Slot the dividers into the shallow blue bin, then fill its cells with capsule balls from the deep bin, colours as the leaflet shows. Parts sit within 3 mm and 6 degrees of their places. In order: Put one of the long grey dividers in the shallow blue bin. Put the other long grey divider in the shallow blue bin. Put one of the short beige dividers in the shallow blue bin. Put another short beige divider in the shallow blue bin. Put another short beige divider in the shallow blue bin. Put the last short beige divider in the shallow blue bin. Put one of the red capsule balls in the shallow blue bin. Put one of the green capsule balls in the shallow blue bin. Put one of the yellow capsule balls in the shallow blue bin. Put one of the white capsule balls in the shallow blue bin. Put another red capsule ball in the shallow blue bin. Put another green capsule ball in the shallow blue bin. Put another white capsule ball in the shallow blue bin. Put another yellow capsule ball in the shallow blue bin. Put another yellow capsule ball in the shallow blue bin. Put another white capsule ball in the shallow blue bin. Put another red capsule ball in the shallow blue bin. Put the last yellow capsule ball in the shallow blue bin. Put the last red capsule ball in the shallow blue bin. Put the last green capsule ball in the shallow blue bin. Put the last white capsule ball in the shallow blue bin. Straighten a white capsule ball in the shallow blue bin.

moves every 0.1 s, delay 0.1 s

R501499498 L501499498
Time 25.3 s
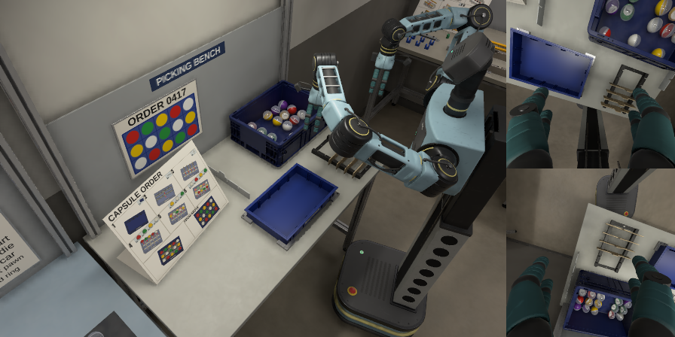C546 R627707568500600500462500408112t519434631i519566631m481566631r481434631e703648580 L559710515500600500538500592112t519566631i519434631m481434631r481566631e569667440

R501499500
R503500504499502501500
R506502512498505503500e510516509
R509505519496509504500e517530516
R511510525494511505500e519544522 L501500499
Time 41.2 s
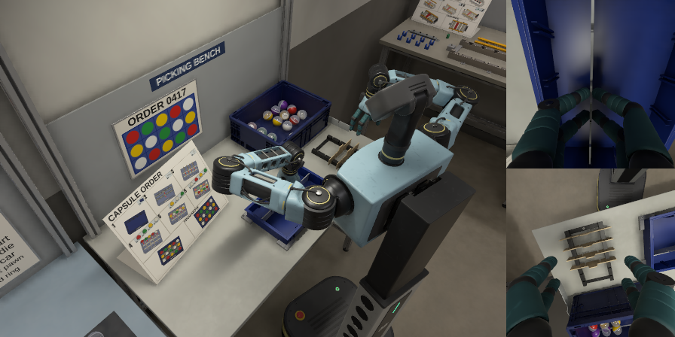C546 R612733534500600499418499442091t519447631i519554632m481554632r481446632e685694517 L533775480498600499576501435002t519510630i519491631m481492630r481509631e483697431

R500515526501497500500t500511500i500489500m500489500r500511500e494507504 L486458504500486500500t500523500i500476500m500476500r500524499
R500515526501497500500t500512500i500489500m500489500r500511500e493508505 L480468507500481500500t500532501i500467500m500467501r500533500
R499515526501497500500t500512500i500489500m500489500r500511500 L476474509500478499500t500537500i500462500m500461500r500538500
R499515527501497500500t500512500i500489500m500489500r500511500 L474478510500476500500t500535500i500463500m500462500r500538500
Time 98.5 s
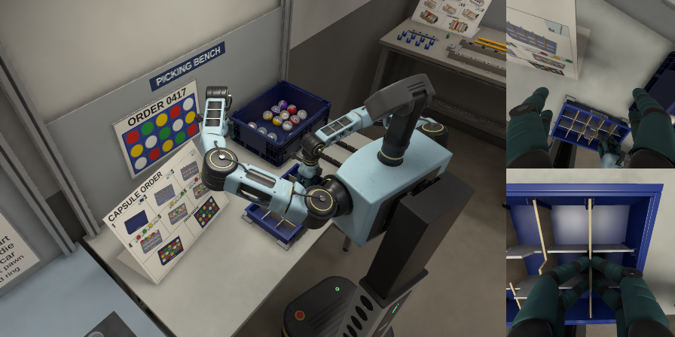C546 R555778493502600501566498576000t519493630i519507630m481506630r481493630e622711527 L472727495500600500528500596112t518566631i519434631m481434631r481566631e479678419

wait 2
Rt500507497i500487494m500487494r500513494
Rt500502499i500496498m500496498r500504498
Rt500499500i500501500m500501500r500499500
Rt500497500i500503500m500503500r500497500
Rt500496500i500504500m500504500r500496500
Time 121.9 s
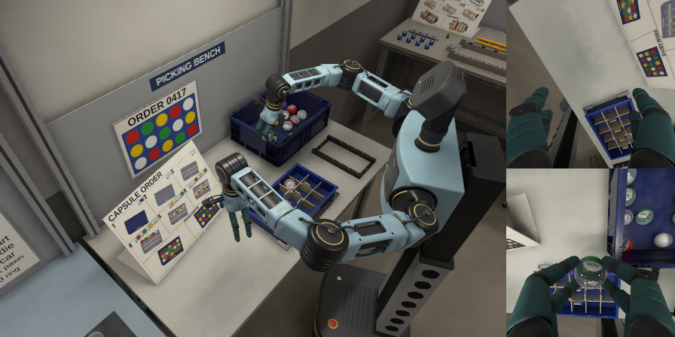C546 R515732516488599503566506575029t519478631i519523631m481523631r481477631e590686549 L488727415500600500460500592112t518566631i519434631m481434631r481566631e542678361

R504543443499500496500
R504548447499500496500
R504551449499500496500
R504551450498500496500
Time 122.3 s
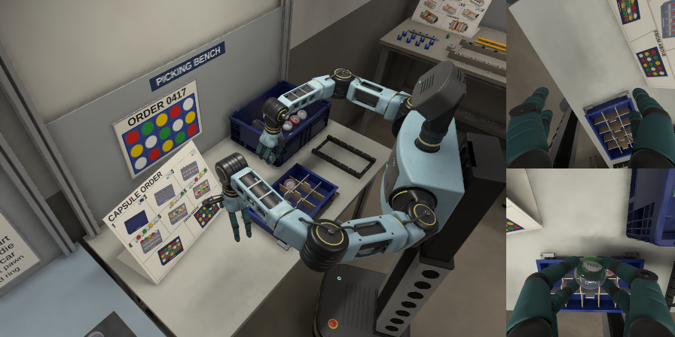C546 R516745497494600502567502575029t519478631i519523631m481523631r481477631e582691541 L488727415500600500460500592112t519566631i519434631m481434631r481566631e542678361

R504552451498500497500
R503552451499500497500
R503543459499500498500
R503527474
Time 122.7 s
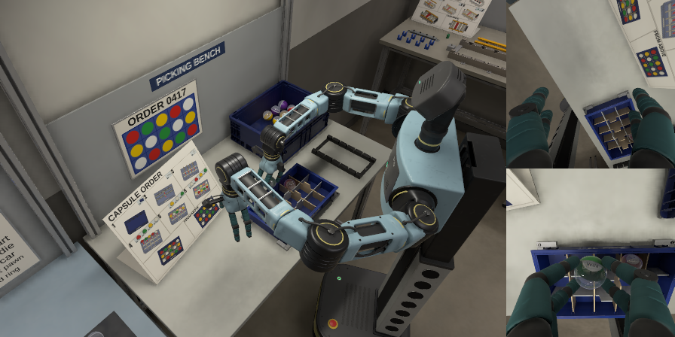C546 R517761480499600501567500574029t519478631i519523631m481523631r481477631e576699530 L488727415500600500460500592112t518566631i519434631m481434631r481566631e542678361

R502512488
hold
hold
hold
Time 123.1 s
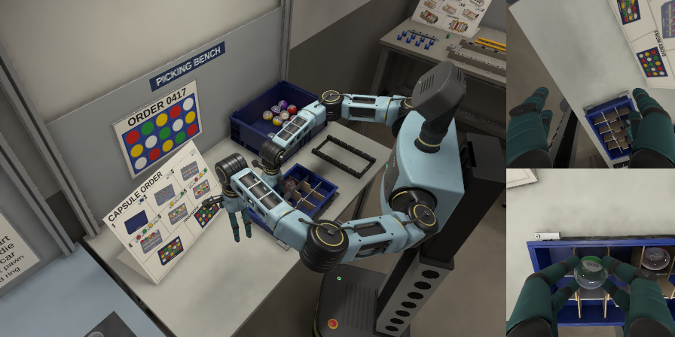C546 R517768473500600500567500574029t519478631i519523631m481523631r481477631e574703525 L488727415500600500460500592112t519566631i519434631m481434631r481566631e542678361

hold
hold
R502499502
hold
R502499503
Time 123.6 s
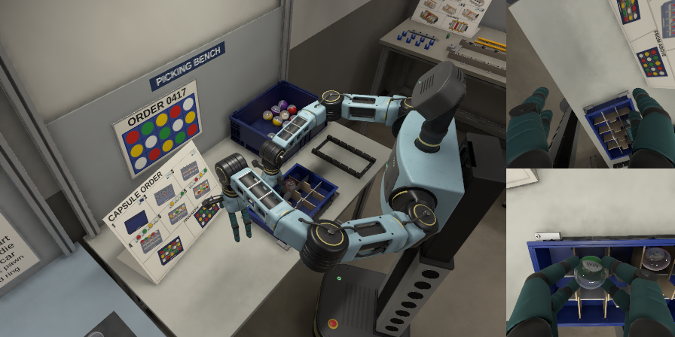C546 R517768473500600500567500575029t519478631i519523631m481523631r481477631e574703525 L488727415500600500460500592112t519566631i519434631m481434631r481566631e542678361

hold
hold
hold
R502509500
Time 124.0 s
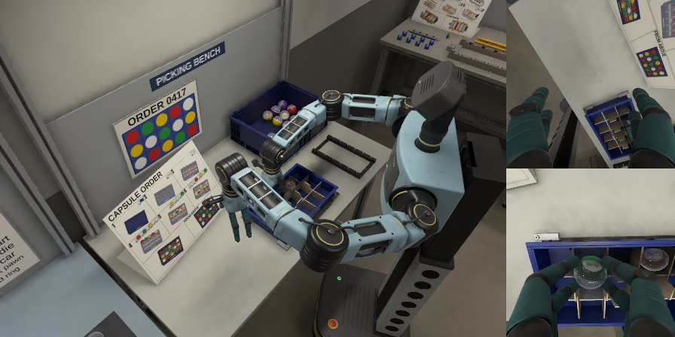C546 R517768474500600500567500575029t519478631i519523631m481523631r481477631e574703525 L488727415500600500460500592112t518566631i519434631m481434631r481566631e542678361

R502518500
R502522500
R501518501
R501511501
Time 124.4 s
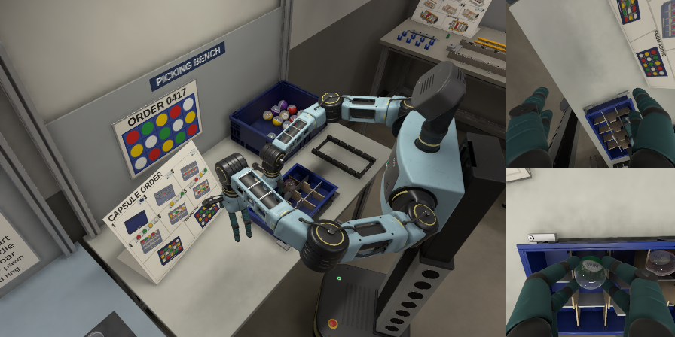C546 R518773474500600500567500575029t519478631i519523631m481523631r481477631e574705525 L488727415500600500460500592112t519566631i519434631m481434631r481566631e542678361

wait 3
Rt500506499i500491498m500491498r500509498
Rt500502499i500497499m500497499r500503499
Rt500499500i500501500m500501500r500499500
Rt500497500i500503500m500503500r500497500
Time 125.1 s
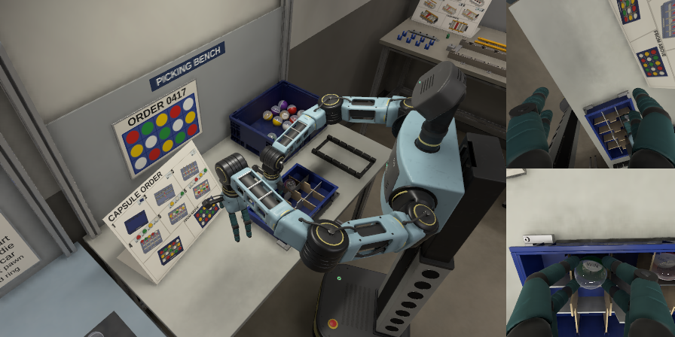C546 R518776474500600500567500575030t519477631i519524631m481524631r481477631e574706524 L488727415500600500460500592112t518566631i519434631m481434631r481566631e542678361

Rt500495500i500504500m500505500r500495500
Rm500504500
Rt500496500
Rt500497500m500501500
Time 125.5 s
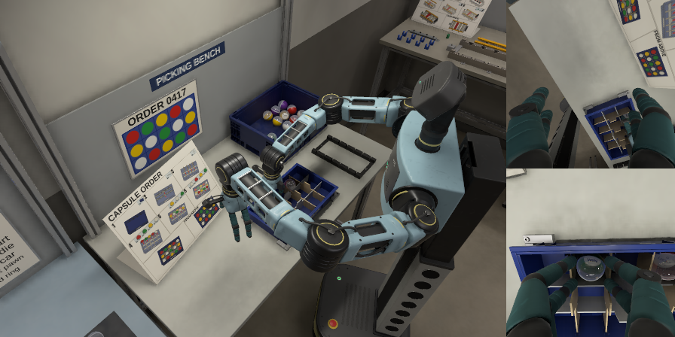C546 R518775474500600500567500575038t519473631i519527631m481528631r481472631e574706524 L488727415500600500460500592112t518566631i519434631m481434631r481566631e542678361

R501496501
R502477501
R502457505
R504449522501500500500i500501500
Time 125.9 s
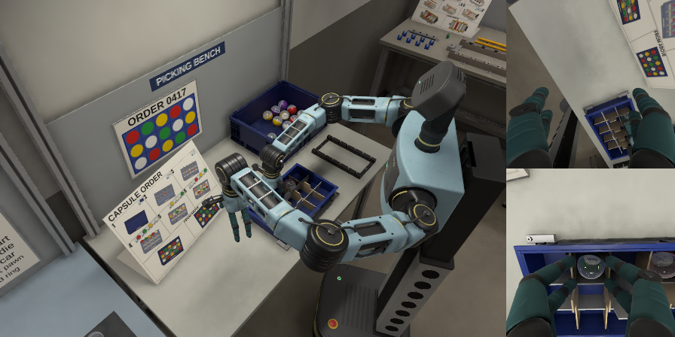C546 R517772474500600500567500575041t519471631i519528631m481528631r481471631e574705525 L487727415500600500460500592112t518566631i519434631m481434631r481566631e542678361

R506453540502499500500
R508461556503499500500m500501500
R509465564504500501500i500501500e521477538
R509468566505500501500e524479537
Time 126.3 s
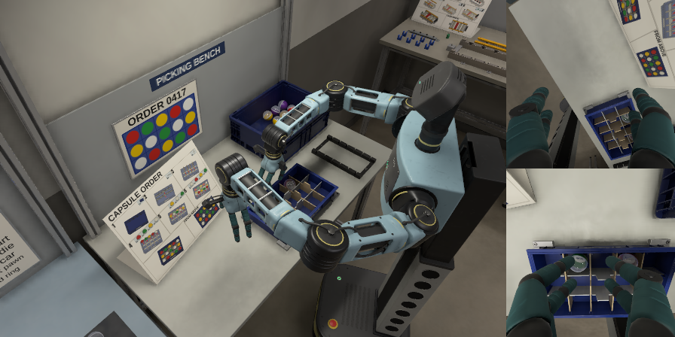C546 R519758486499600502566499575042t519471631i519529631m481529631r481471631e577698533 L488727415500600500460500592112t518566631i519434631m481434631r481566631e542678361

R510469567505500501500
R510471567505500501500
R510475569505500501500
R510481571505500501500
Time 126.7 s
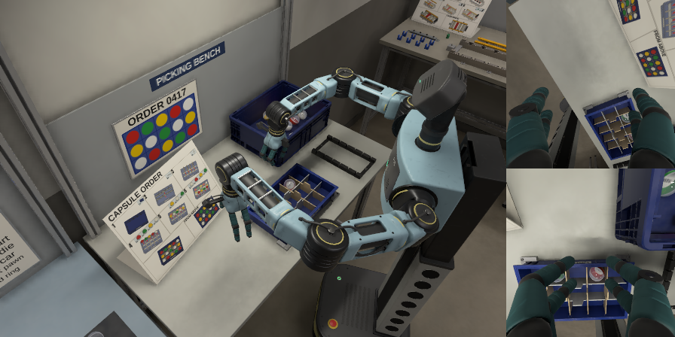C546 R521748507497600507566497575042t519471631i519529631m481529631r481471631e586692545 L488727415500600500460500592112t519566631i519434631m481434631r481566631e542678361

R510487572505500500500
R510493572505500501500
R510497572505500501500
R510502572505500501500
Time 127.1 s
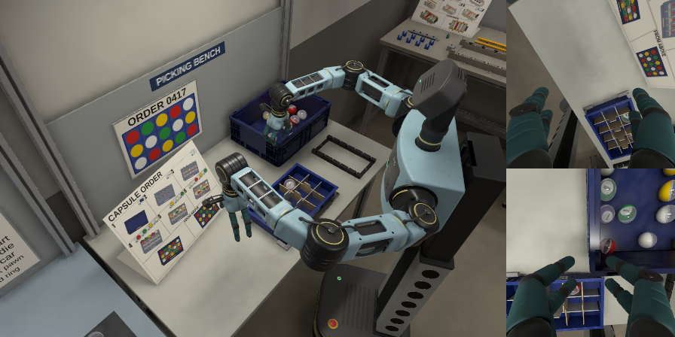C546 R524744531495599512566494575042t519471631i519529631m481529631r481471631e596689554 L488727415500600500460500592112t518566631i519434631m481434631r481566631e542678361

R510507572505500501500
R510514570505500501500
R509521568505500502500
R509527566505500502500
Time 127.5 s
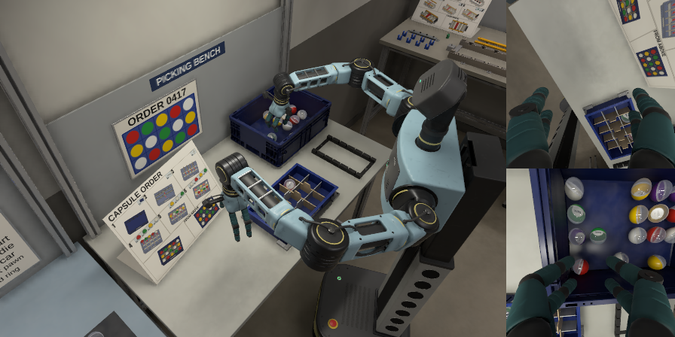C546 R527747554494598516566491574042t519471631i519529631m481529631r481471631e604691560 L488727415500600500460500592112t518566631i519434631m481434631r481566631e542678361

R509532564505500502500
R509534563505500502500
R509535563505500502500
R509535563505500502500e501510500
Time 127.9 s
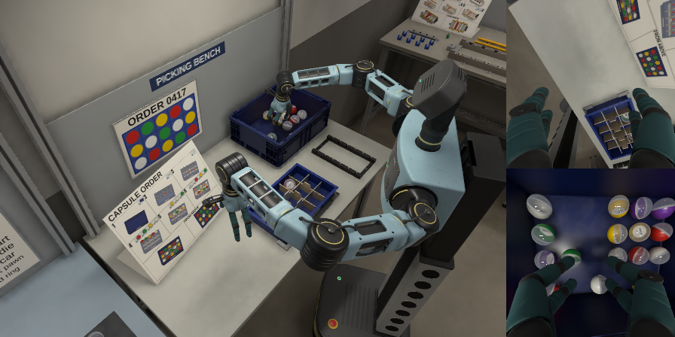C546 R529757575493598521566489574042t519471631i519529631m481529631r481471631e609694562 L488727415500600500460500592112t518566631i519434631m481434631r481566631e542678361

R508533560505500502500
R507524543r500499500
hold
hold
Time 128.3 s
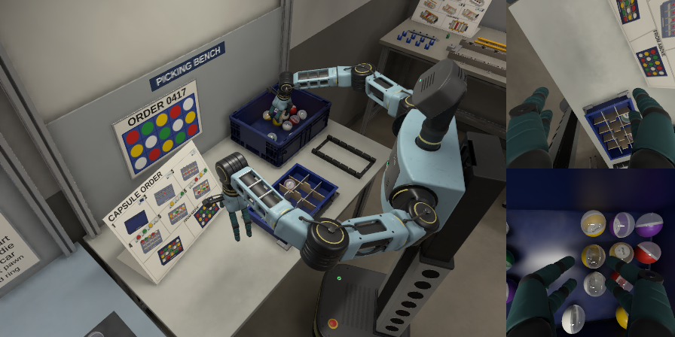C546 R531767593492597525567487573042t519471631i519529631m481529631r481471631e610697562 L488727415500600500460500592112t518566631i519434631m481434631r481566631e542677361

hold
hold
hold
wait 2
R500499498
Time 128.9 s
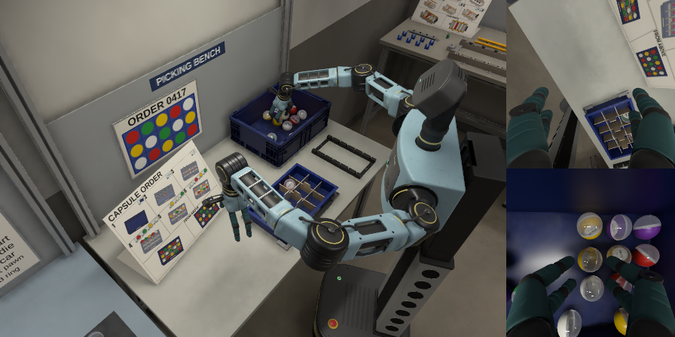C546 R531767594491596526567487573042t519471631i519529631m481529631r481471631e610698562 L488727415500600500460500592112t518566631i519434631m481434631r481566631e542677361

R500499497
hold
hold
hold
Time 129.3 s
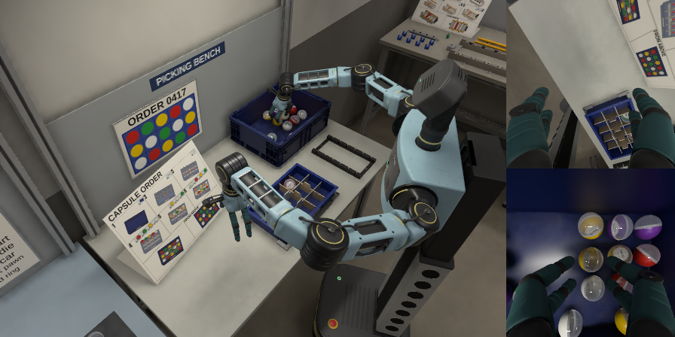C546 R531767593491596526567487573042t519471631i519529631m481529631r481471631e610698562 L488727415500600500460500592112t519566631i519434631m481434631r481566631e542677361

hold
R500511503
R498523506501500500500
R498528508
R499526507
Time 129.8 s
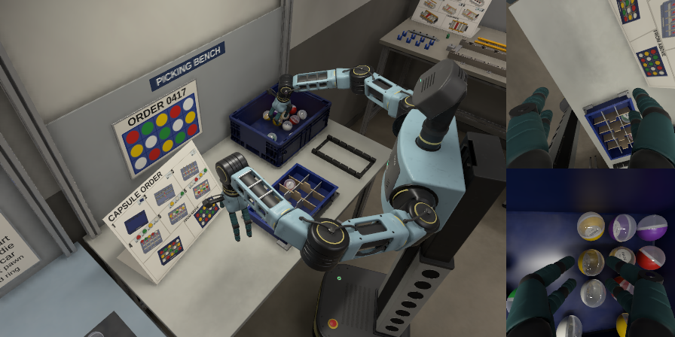C546 R531771595491596526567486573042t519471631i519529631m481529631r481471631e608699562 L488727415500600500460500592112t519566631i519434631m481434631r481566631e542677361

R500516504
hold
hold
R501500499
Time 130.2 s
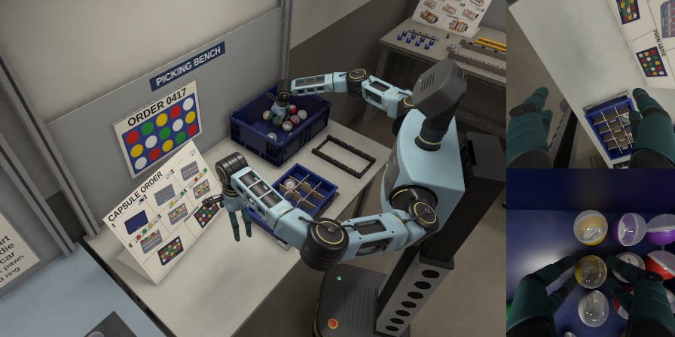C546 R530777596491596526567486573042t519471631i519529631m481529631r481471631e606702560 L488727415500600500460500592112t519566631i519434631m481434631r481566631e542677361

hold
hold
Rt500511500i500489500m500489500r500511500
Rt500502500i500496499m500496499r500505499
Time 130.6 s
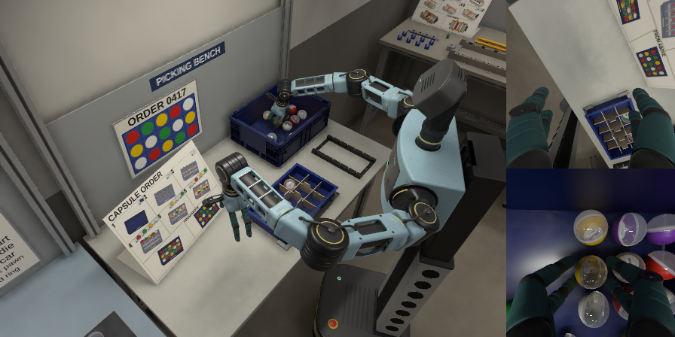C546 R530777596491596526567486573042t519471631i519529631m481529631r481471631e606702560 L488727415500600500460500592112t518566631i519434631m481434631r481566631e542677361

Rt500503500i500497500m500497500r500504500
Rt500501500i500498500m500498500r500502500
Rt500505499i500493499m500493499r500508499
Rt500507499i500490498m500490498r500510498
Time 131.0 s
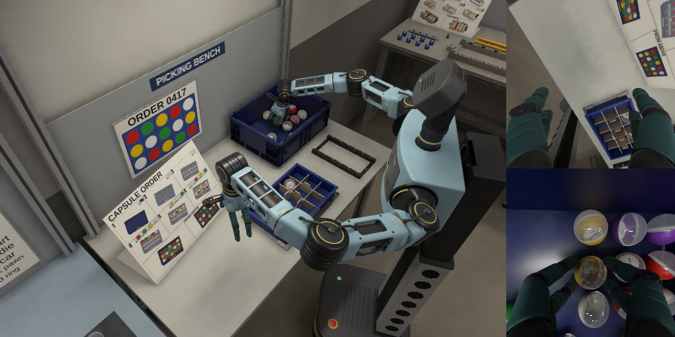C546 R530777596491596526567486573032t519476631i519524631m481524631r481476631e606702560 L488727415500600500460500592112t519566631i519434631m481434631r481566631e542677361

R502487497
R503466493i500490497r500509497
R503449482499500500500m500491497r500510497
R502443467498500499500t499506498i500490497m500490497
R501445454497500499500i500488497m500488497r500512497
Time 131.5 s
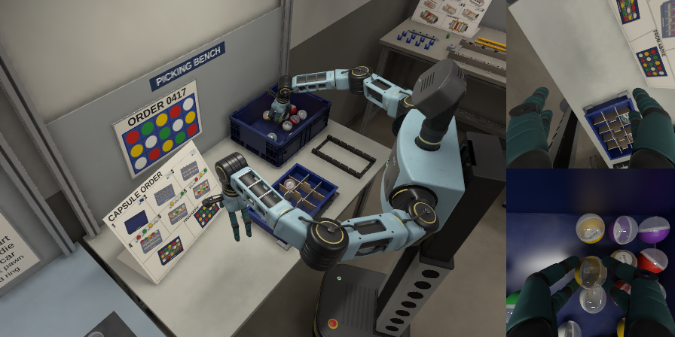C546 R530770594491596526567486573030t519477631i519523631m481523631r481477631e608699562 L488727415500600500460500592112t519566631i519434631m481434631r481566631e542677361

R500449446496500498500t499507497i500487496m500488496r500513496
R500451443496500498500t500507498
R499452442495500498500
R499454441495500498500
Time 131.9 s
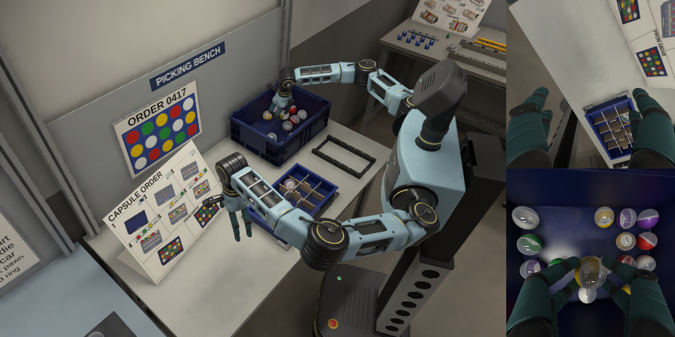C546 R530753579492597523566488574029t519478630i519523631m481523631r481477631e612693563 L488727415500600500460500592112t518566631i519434631m481434631r481566631e542677361

R500457439495500498500e487484494
R500463436495500498500e483485492
R500472432495500497500e481486490
R500482429495500497500e477491488
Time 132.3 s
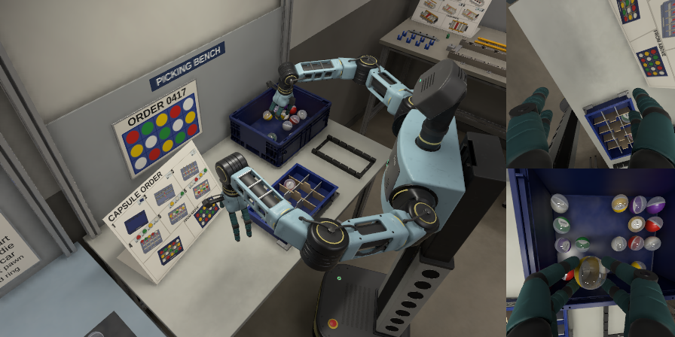C546 R530739560493598519566491574029t519478630i519523631m481523630r481477631e610688562 L488727415500600500460500592112t518566631i519434631m481434631r481566631e542678361

R499490427494500497500
R499499426494500498500
R500508427494500498500
R500518429494500498500
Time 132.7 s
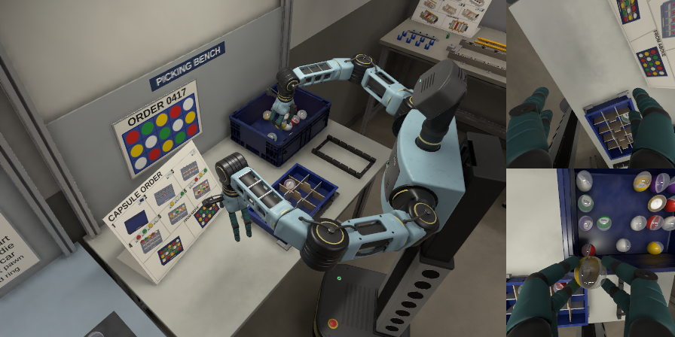C546 R529735537496599513566493575029t519478630i519523631m481523630r481477631e603686559 L488727415500600500460500592112t518566631i519434631m481434631r481566631e542678361

R500529433494500498500
R500537437495500498500
R501544441495500499500
R501547443495500499500
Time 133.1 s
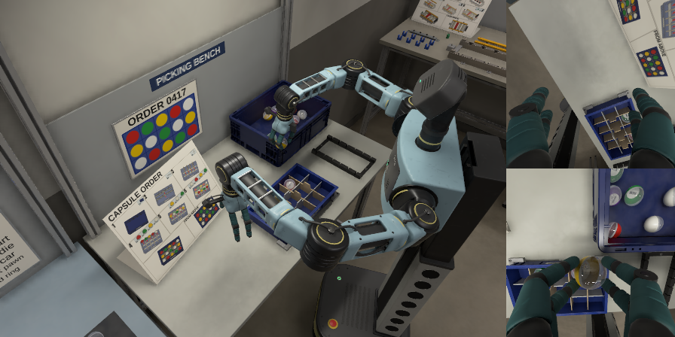C546 R529743515498600508566495575029t519478630i519523631m481523630r481477631e594689553 L488727415500600500460500592112t519566631i519434631m481434631r481566631e542678361

R501548444495500499500
R500548445495500499500
R500548444
R500540453496500500500
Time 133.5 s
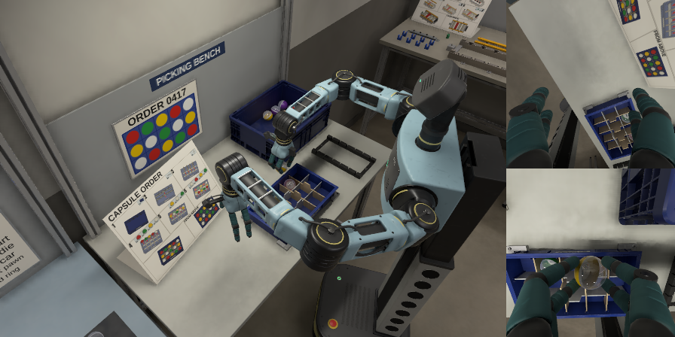C546 R529758497500600503566497575029t519478630i519523631m481523630r481477631e586696546 L488727415500600500460500592112t519566631i519434631m481434631r481566631e542678361

R501526470
hold
hold
R502500499
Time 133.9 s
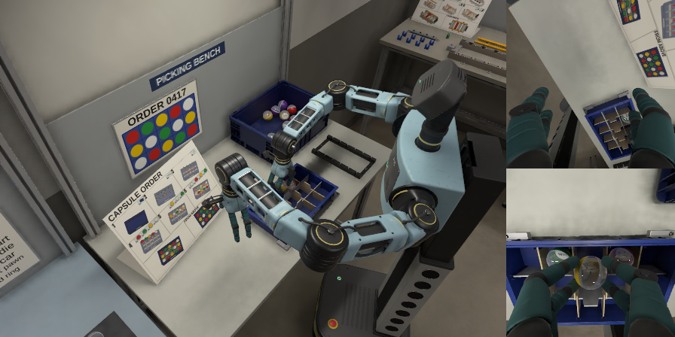C546 R528768485500600501566499575029t519478630i519523631m481523630r481477631e581701539 L487727415500600500460500592112t518566631i519434631m481434631r481566631e542678361

hold
R501501500
R501509501
R500518502
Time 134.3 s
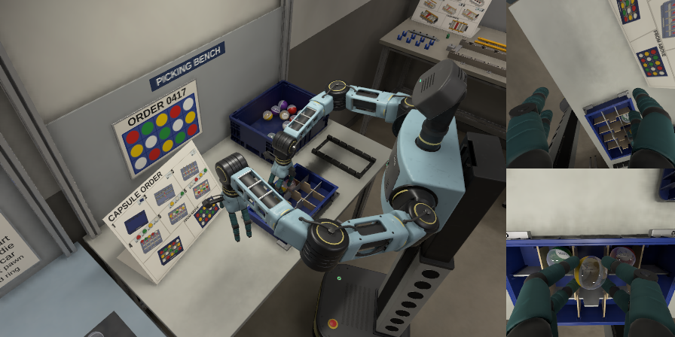C546 R528768485500600500566500575029t519478630i519523631m481523630r481477631e582702539 L488727415500600500460500592112t518566631i519434631m481434631r481566631e542678361

R500521502
R501518502
R502511501
hold
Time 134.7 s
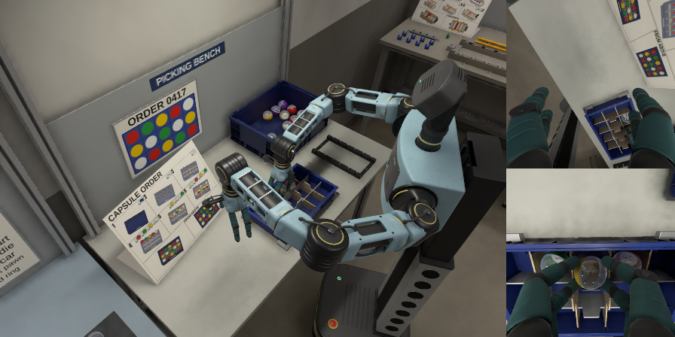C546 R528774485500600500566500575029t519478630i519523631m481523630r481477631e581704538 L488727415500600500460500592112t518566631i519434631m481434631r481566631e542678361

R501501500
hold
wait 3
R502500501
R502500502
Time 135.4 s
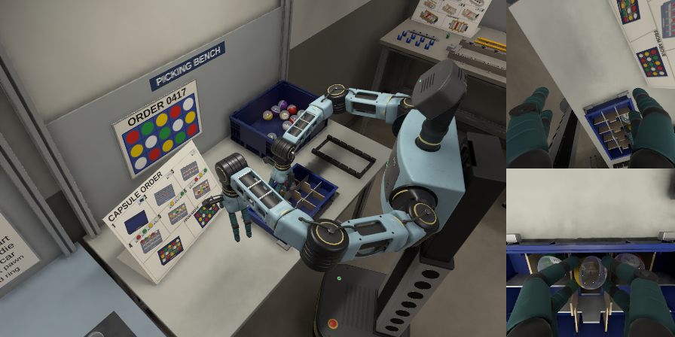C546 R528776485500600500566500575029t519478630i519523631m481523630r481477631e582705538 L488727415500600500460500592112t518566631i519434631m481434631r481566631e542678361

hold
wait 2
Rt500505499i500491497m500491498r500510497
Rt500502499i500497499m500497499r500503499
Rt500499500i500501500m500501500r500499500
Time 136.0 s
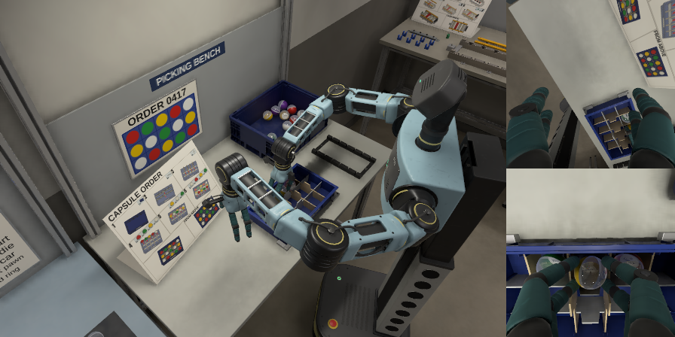C546 R528776486500600500566500575029t519477630i519523631m481523630r481477631e582705539 L488727415500600500460500592112t518566631i519434631m481434631r481566631e542678361

Rt500497500i500503500m500503500r500497500
Rt500496500i500504500m500504500r500496500
hold
Rt500497500
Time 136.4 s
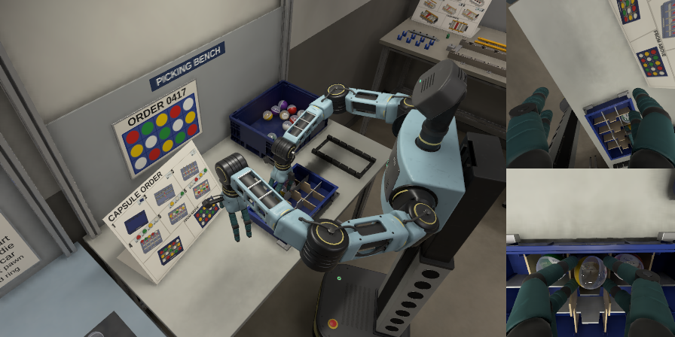C546 R528776486500600500566500575035t519475630i519526631m481526631r481474631e582705539 L488727415500600500460500592112t518566631i519434631m481434631r481566631e542678361

hold
R501495500
R501477501e499487502
R502456505i500501500r500499500
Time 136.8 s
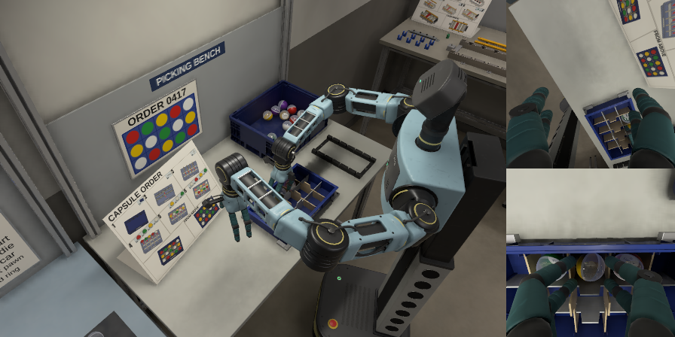C546 R528776486500600500566500575039t519472630i519527631m481528631r481472631e582705539 L488727415500600500460500592112t518566631i519434631m481434631r481566631e542678361

R506449521499500500500m500501500
R510453540499500498500i500501500
R513461555498500497500t499499501i500501500r500499500
R515466563498500497500
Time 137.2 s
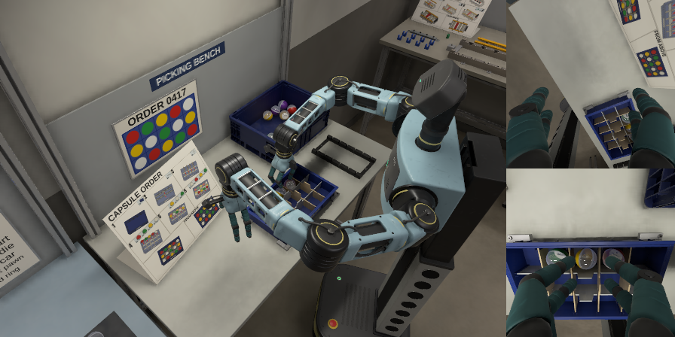C546 R529762491500600499566501575040t519472630i519528631m481528631r481471631e585698544 L488727415500600500460500592112t519566631i519434631m481434631r481566631e542677361

R515468566498500497500
R516469567498500497500
R515471567498500497500
R516475568498500497500
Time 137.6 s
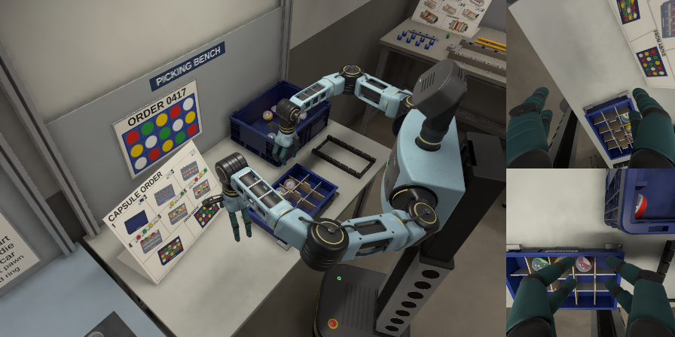C546 R533751511502600497566501575042t518471631i519529631m481529631r481471631e596694555 L488727415500600500460500592112t518566631i519434631m481434631r481566631e542677361

R516481570498500497500
R516487571498500497500
R517493572498500496500
R517497572
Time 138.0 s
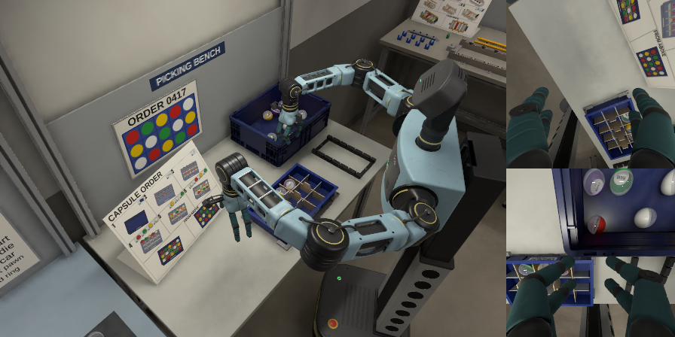C546 R538744533505600494566501575042t518471631i519529631m481529631r481471631e608692562 L488727415500600500460500592112t519566631i519434631m481434631r481566631e542677361

R517501572499500497500
R516507569499500497500
R514523559499500497500e508504503
R511540546e502507501
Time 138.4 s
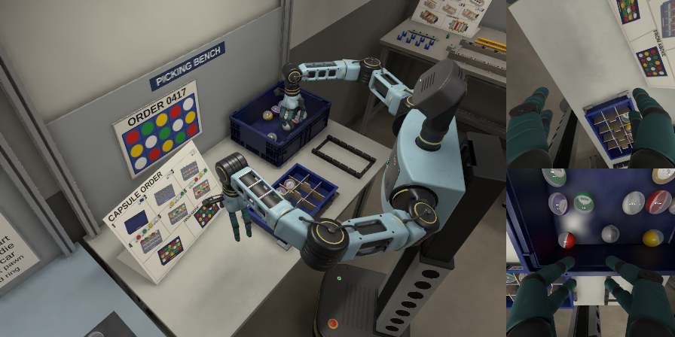C546 R543744556508599491566501575042t518471631i519529631m481529631r481471631e615692565 L488727415500600500460500592112t518566631i519434631m481434631r481566631e542677361

R507557529500500499500
R504562515
R503548505
R502528501
